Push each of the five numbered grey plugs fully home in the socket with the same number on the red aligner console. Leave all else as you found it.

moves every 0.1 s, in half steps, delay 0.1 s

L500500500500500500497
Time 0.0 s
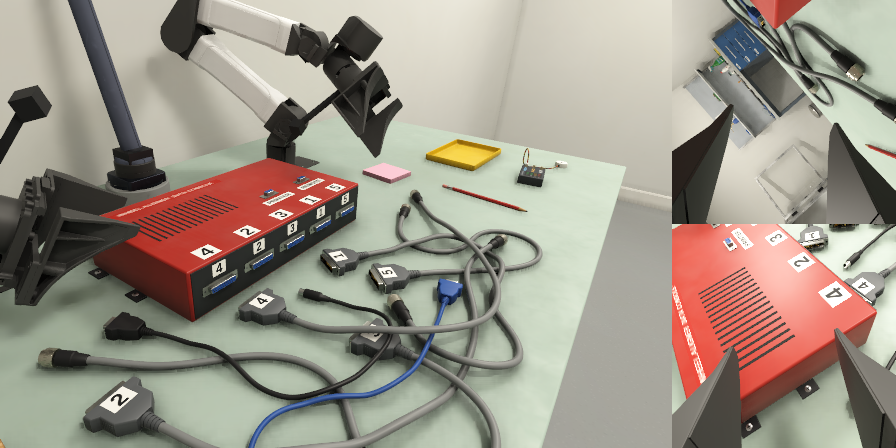C526 R443557364573549547551507414075 L517555438548542423546563563075

L504498497503492504500
L508494493508478511495
L512490486515464519500
L514480476519450525491
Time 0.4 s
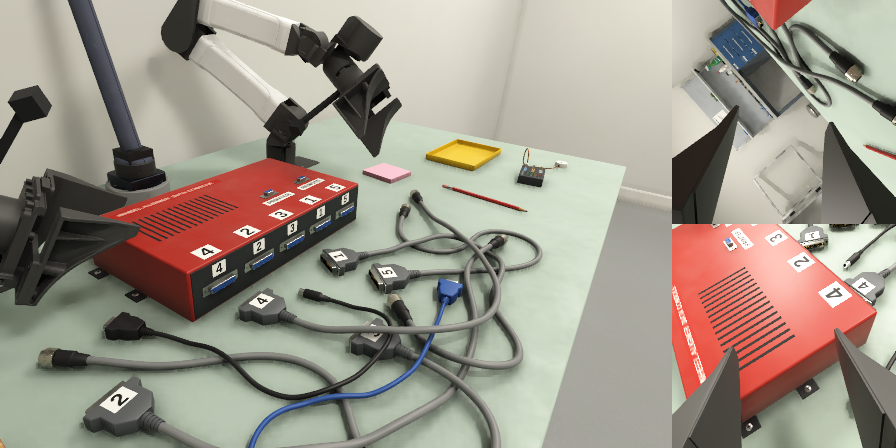C526 R443557364573549547551507414075 L516556437548544424544563564067

L515466461526442529500
L512454441529434531497
L501466422534432535500
L491488411538432539500
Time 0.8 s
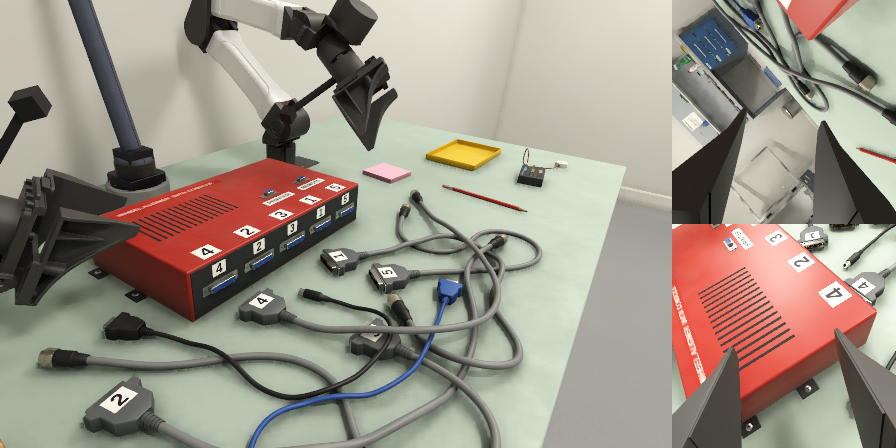C526 R443557364573549547551507414075 L514551429550555433530561573055

L488514409543432539500
L485536414545434540500
L482550419547436540500
L478550424548440538500
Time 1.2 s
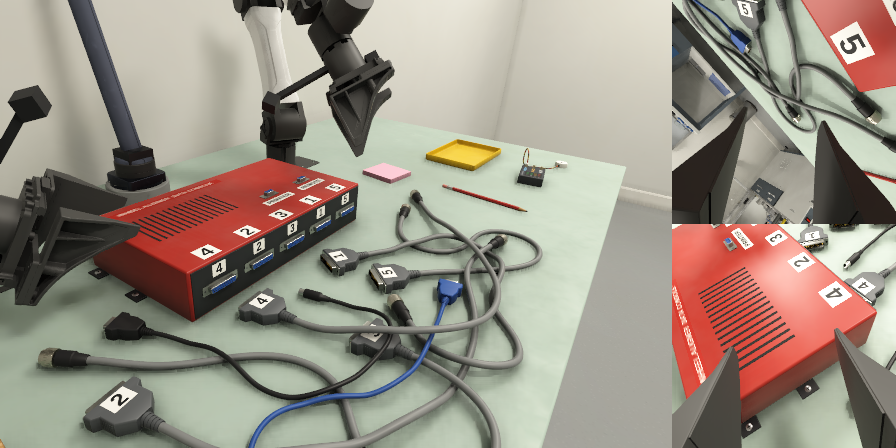C526 R443557364573549547551507414075 L511551413549574454505550586055

L476550427546444537500
L472550430546446534500
L468552435546450534500
L464554437547452535500
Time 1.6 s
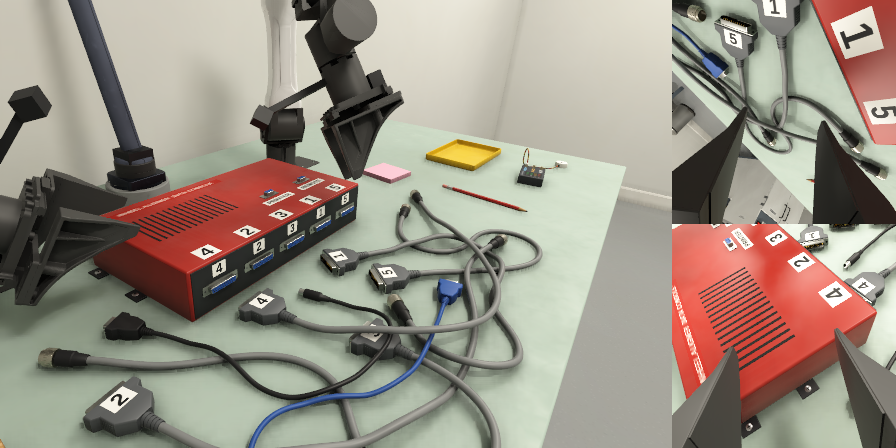C526 R443557364573549547551507414075 L508556399543587478481533593055

L463554436546456534500
L464552435543460535500
L465546440536466531500
L470538449
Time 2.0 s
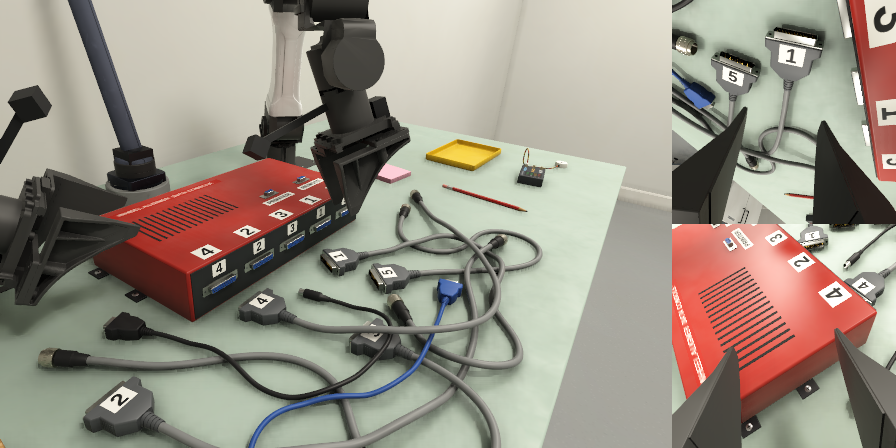C526 R443557364573549547551507414075 L505563387533594499463514592055

L477528466518482518500
L482516482512490513500
L488508492505494507500
hold
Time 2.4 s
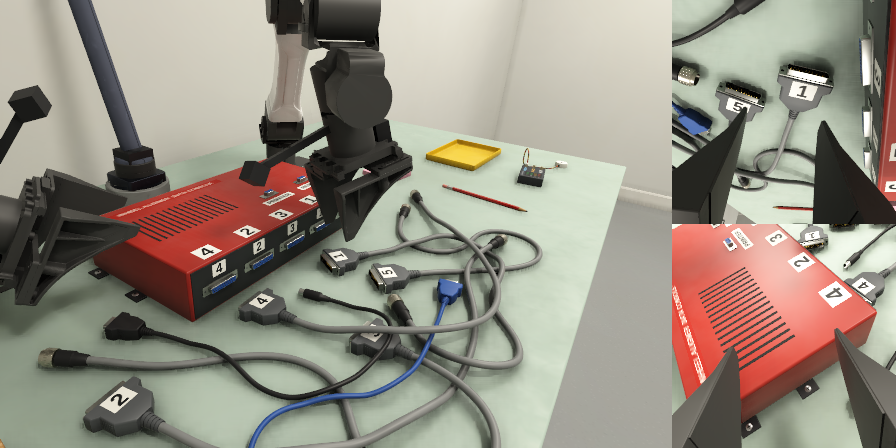C526 R443557364573549547551507414075 L503567381526596508455504589055

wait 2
L515512514504500496500
L533518528508502488500
L540534536509502487500
L539552538510502485500
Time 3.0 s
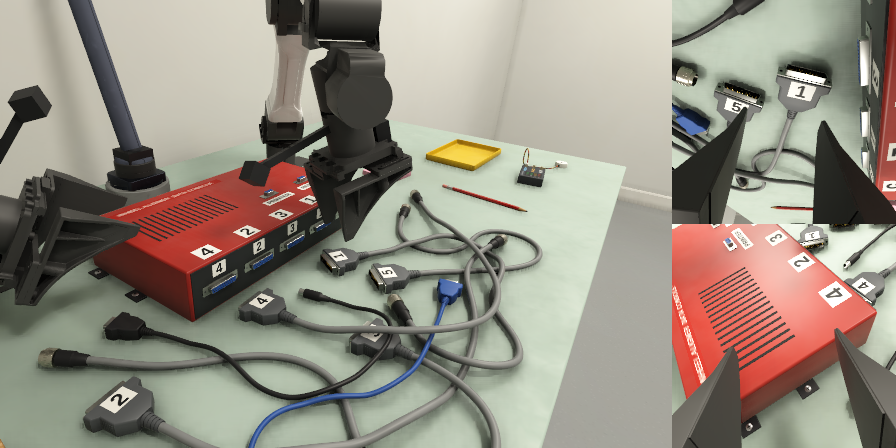C526 R443557364573549547551507414075 L504567381526596510454504589055

L534570531508502488500
L524576514504502493500
L514572503501502494500
L510564498500502496500
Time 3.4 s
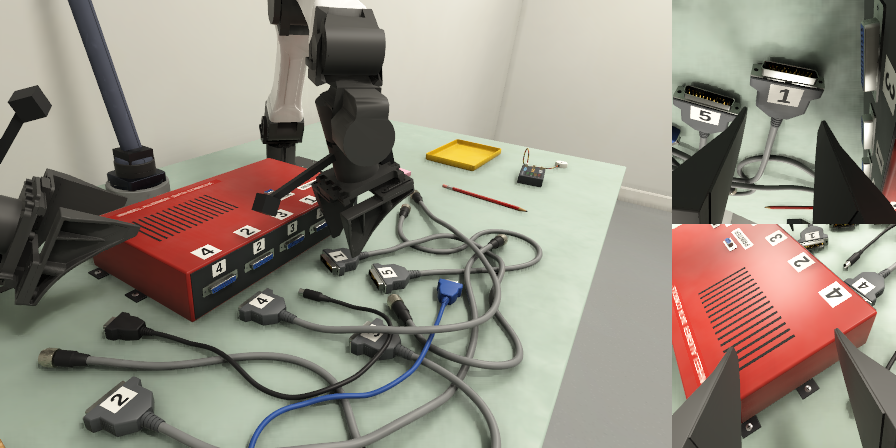C526 R443557364573549547551507414075 L507576387529594517455498589055

L507554499501502498500
L505546503
L504536506505500498500
hold
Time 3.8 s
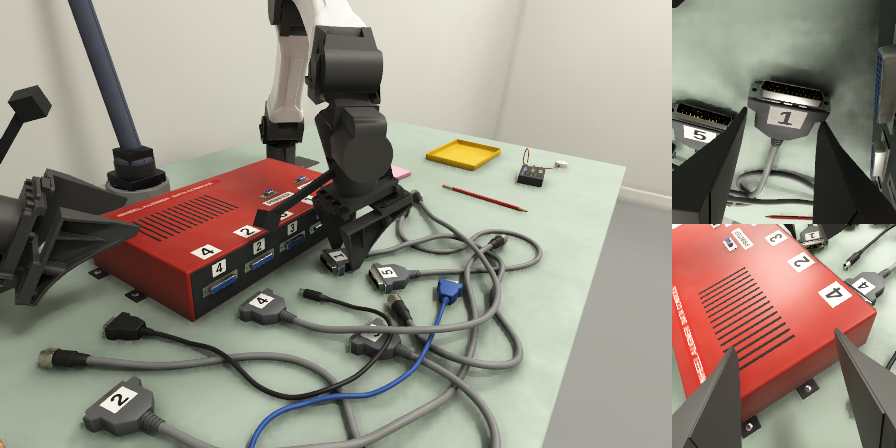C526 R443557364573549547551507414075 L507581387529594515455500589055

hold
L505520507505500498460
L505520507504500500460
L505520507504500500460
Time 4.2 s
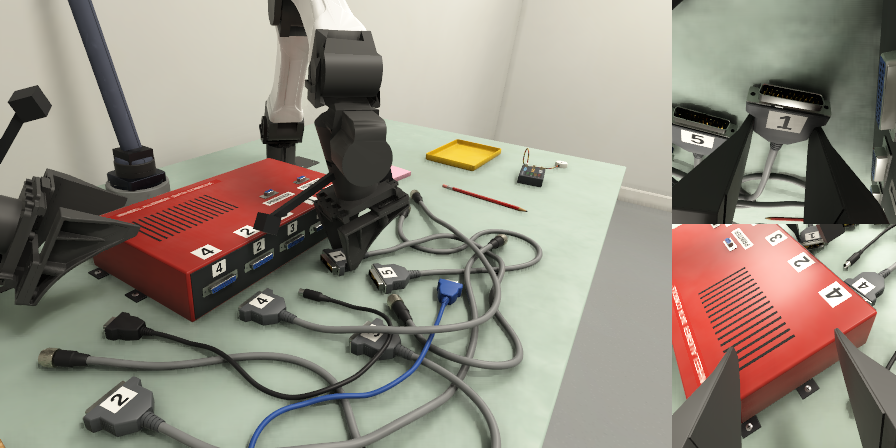C526 R443557364573549547551507414075 L507582387530594515455500589040

L503520508506500501490
L503520508506500501490
L503520508506500501490
hold
hold
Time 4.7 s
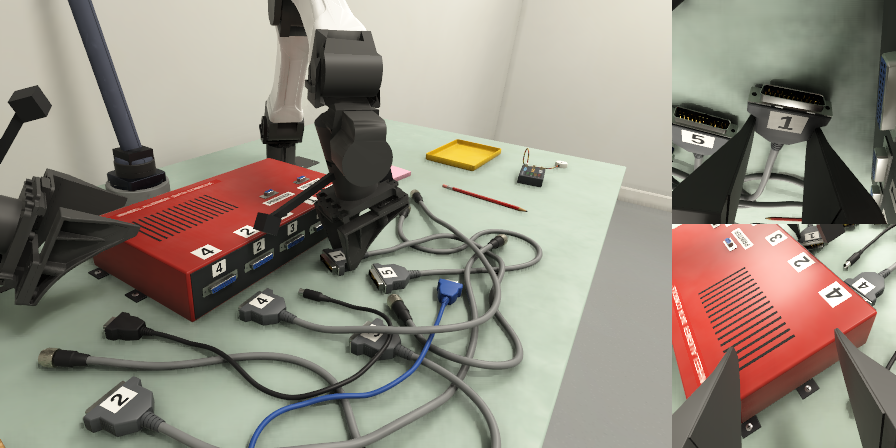C526 R443557364573549547551507414075 L507582387530594515455500589040

hold
hold
R503488504489486499497 L506478505503504499500
R506476505479474501493 L510440503499510497500
R512460508470460501500 L516424499497522496500
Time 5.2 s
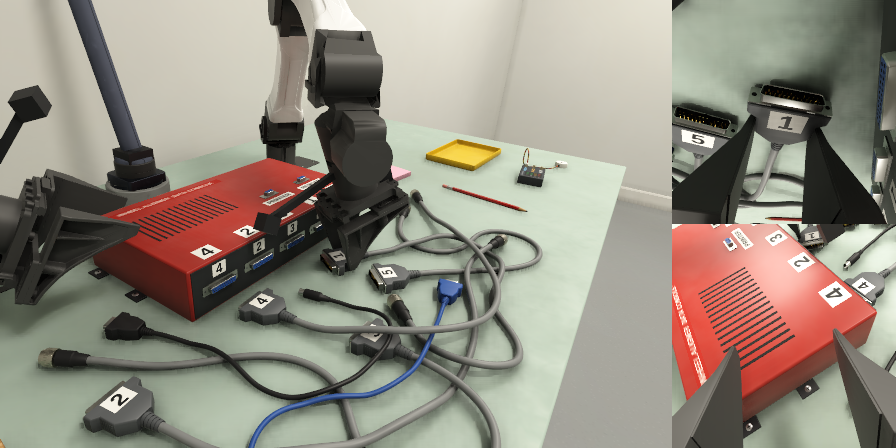C526 R443557364573549547551507414072 L507582387530594515455500589040

R518442505462450499494 L522416496495536493500
R520434505459442497500 L528428494493548492500
R518436505458440499496 L532446498493560492500
R518440505457438501500 L532462503494566490500
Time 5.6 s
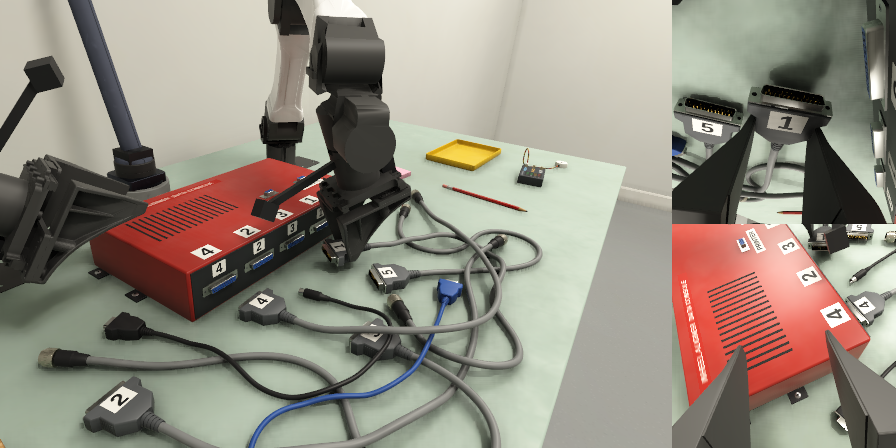C526 R446550364566554553564498423062 L508577387530594513463499593040

R519446503457438501500 L532478503494572490500
R520458501455438500500 L529486505495574493500
R521476497456440498500 L527484500493576492500
R521498493455440500500 L528478494490578493500
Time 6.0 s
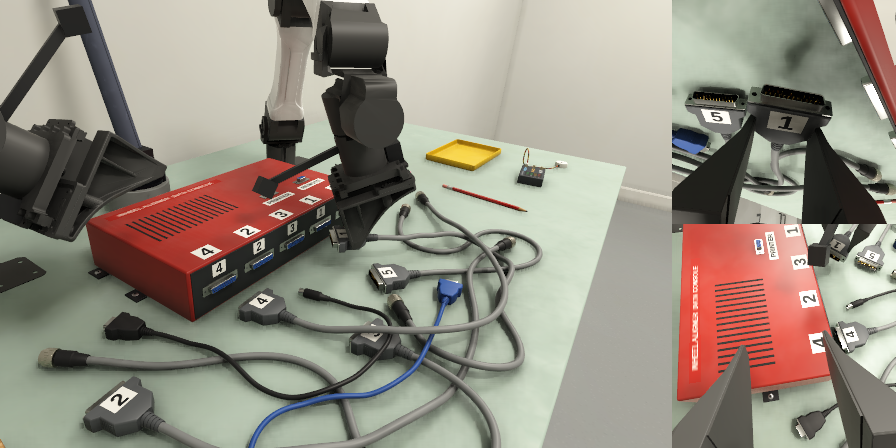C526 R452541363553562557580484442058 L510574389533594506487498599040

R521518493457440501497 L528474489487578494500
R523530489457440501500 L527474487486578493500
R524534488455438500500 L523476485487578491500
R524536488455440500500 L512482481487576491500
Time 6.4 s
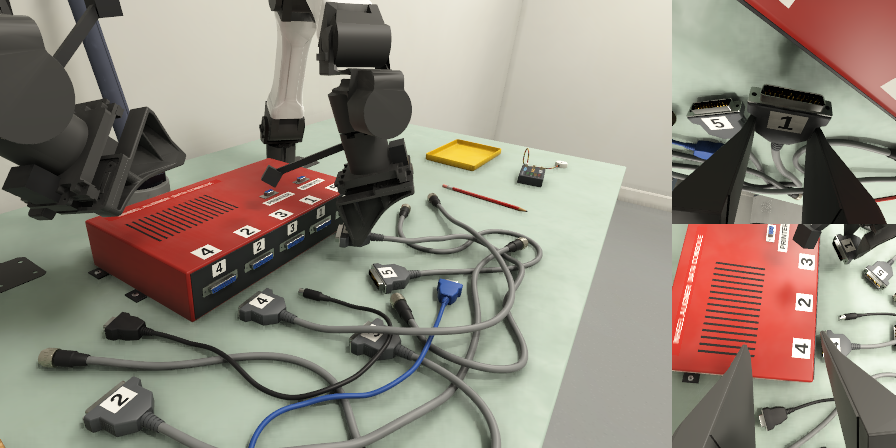C526 R456540363540571558591476466055 L512574391533594497516498599040

R525536486455440500500 L497486479487574491500
R527534487455440500500 L481488479486566493500
R526534484457440501500 L471490483486556493500
R527534482457440501500 L468486484487542495500
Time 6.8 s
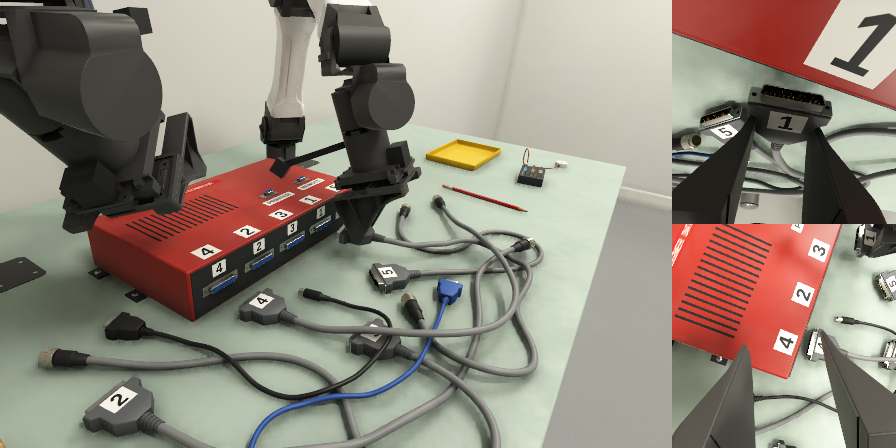C526 R461544362528580553596471493055 L512575393531594488542497591040

R528534480457440501500 L466484483487532495500
R528536480457440501500 L474482480
R529536479457440501500
R531540478458440499500 L489482481487510498500
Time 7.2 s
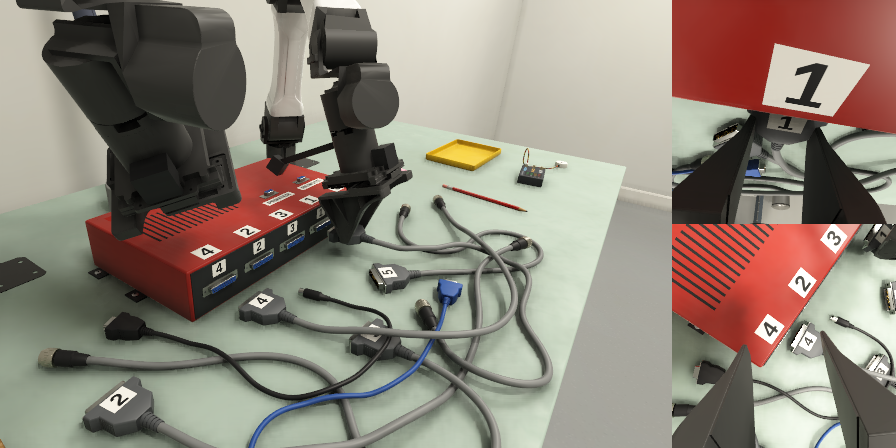C526 R466547360517588545594471521055 L509576394530594484555497584040

R536544478458442499500
R541552476457442496500
R548558475456442494500
R550564476454442493500
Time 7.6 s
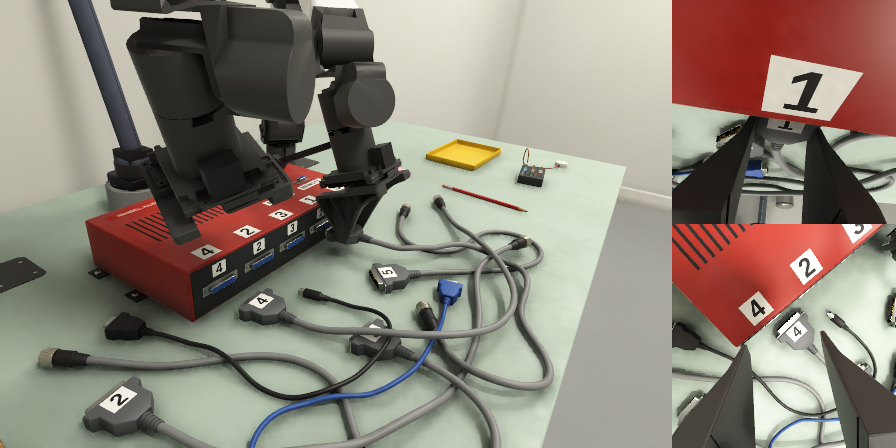C526 R471552359510594533585475546055 L508576394530594483555497583040

R551566474454442493500
R555568476454442493500
R557566475454442493500
R556564477457444492500
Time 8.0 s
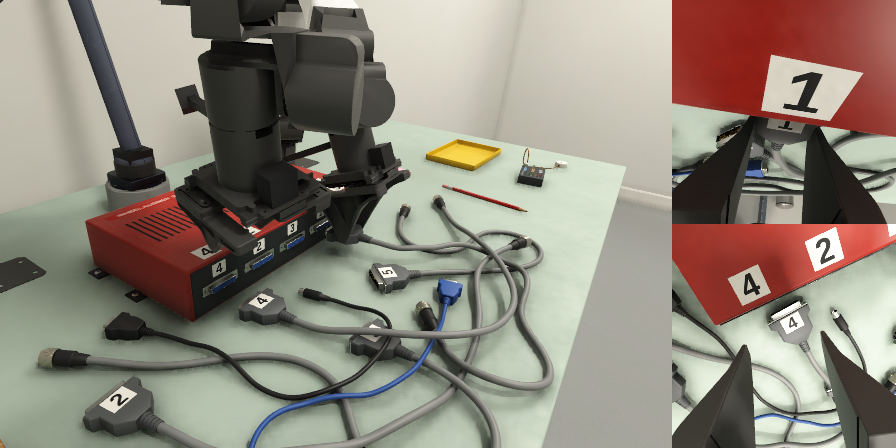C526 R476559358505598519572483568055 L508576394530594483555497583040

R553560480461446494500
R546552485467456495500
R537540489475466496500
R529528492484478496500
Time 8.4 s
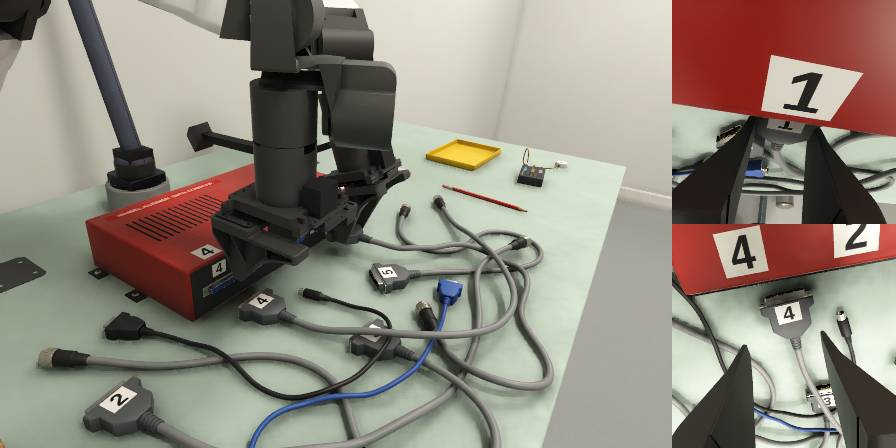C526 R481567357504600505555494584055 L508576394530594483555497583040

R522516496
R518508496495492497500
hold
hold
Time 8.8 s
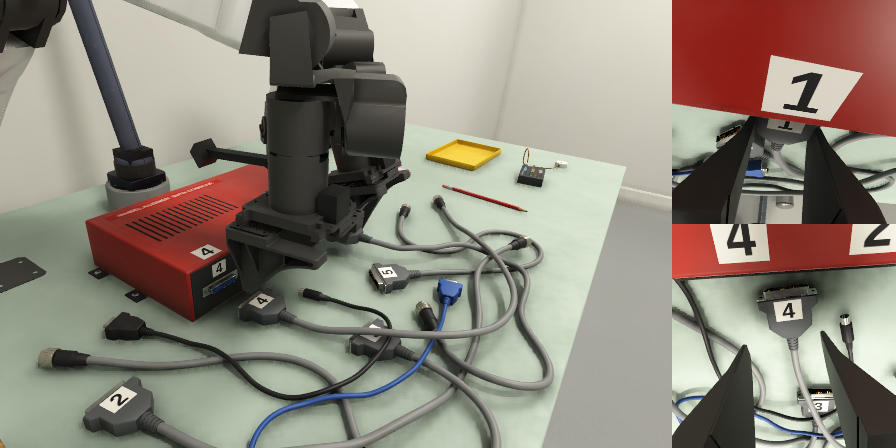C526 R483569356504600499548499588055 L508576394530594483555497583040

hold
L482482478483506503500
L473480478481506506500
L465480480
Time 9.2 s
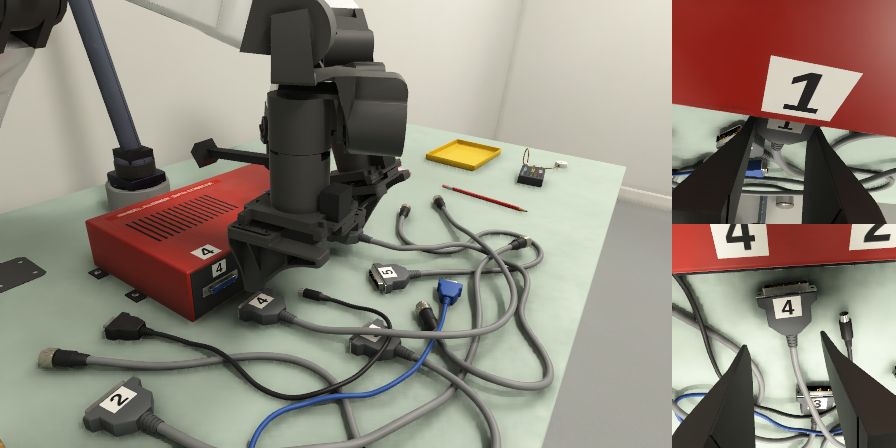C526 R484569356504600499547499588055 L508576394530594483556497583040

L462480483483504507500
R511508501498498499500 L465480485
L471482486
L478484487487504504500
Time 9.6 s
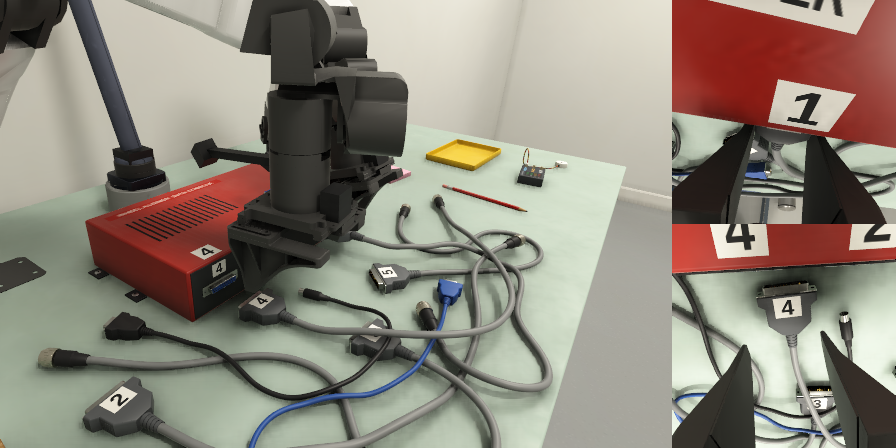C526 R484569356504600499547499588055 L505575394529594481556500583040

hold
L482486487
hold
L482486487491506504500
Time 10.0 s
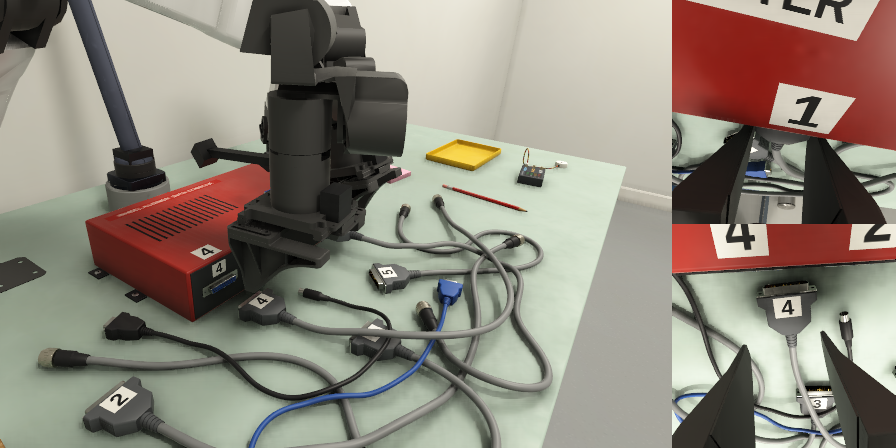C526 R484569356504600499547499588055 L505575394529594480555501583040

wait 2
L440498535512514522500
L399508581532520539500
L361510625550524557500
L328508664568524570500
L297500702585524585500
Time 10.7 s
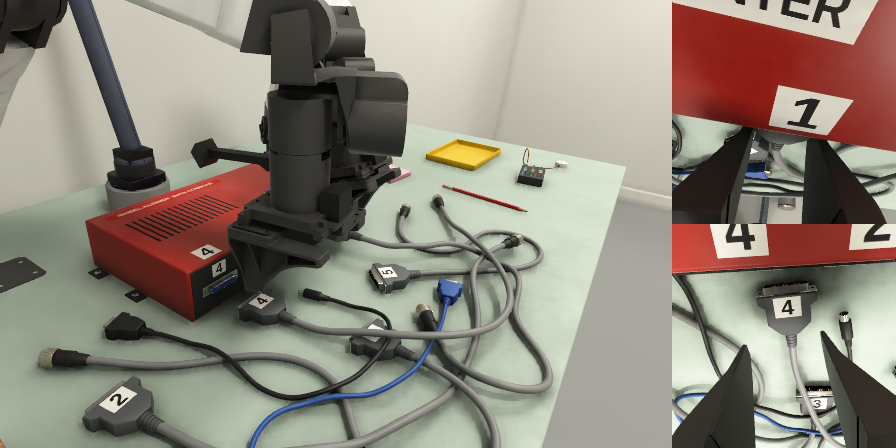C526 R484569356504600499547499588055 L504575395528594481556500583040

L271490736598524599500
L268486742602522601500
L269486740
hold
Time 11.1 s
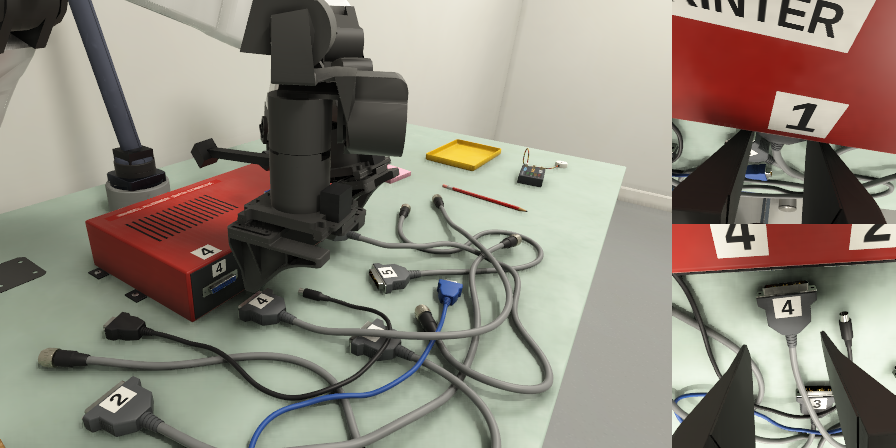C526 R484569356504600499547499588055 L502575396526595482558499582040

L282486728595520595500
L317494685577518579500
L358502635554518561500
L404502584533514541500
L449496535512510522500
L494478490490504502500
L532462454473500486500
L540458446471498483500
L539458446
L536460451472500484500
hold
L530460450
hold
R513508500497498496500 L528462454475502487500
R523514503492504485500 L516478472486500493500
R534522504488512471500 L505492491495500497512
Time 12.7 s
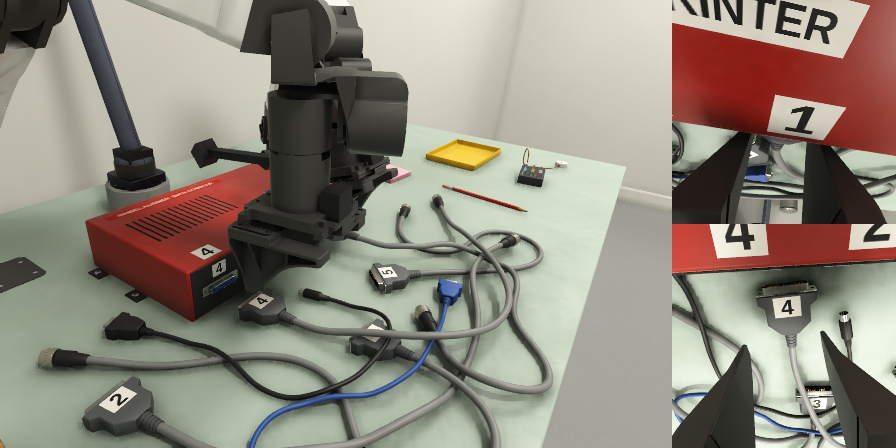C526 R484569356505600499547499588055 L505575395528594481556500583040

R535540506480518459500 L502494496498500499500
R527552509478522451500 L504490497
R521548508479520453500 L507464504498502499500
R518542505483514462500 L514436507497506496500
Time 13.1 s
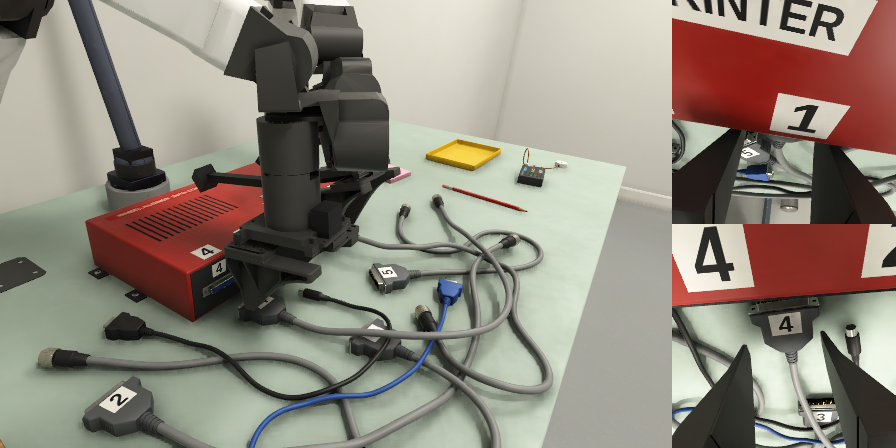C526 R483576357512599493551500586055 L504575395528594481556500583052

R520530501489510472500 L528418521493516492500
R514530498494506486500 L542404532485526486500
R508522497 L559402548475534478500
R507510499497502496460 L570412562469542473500
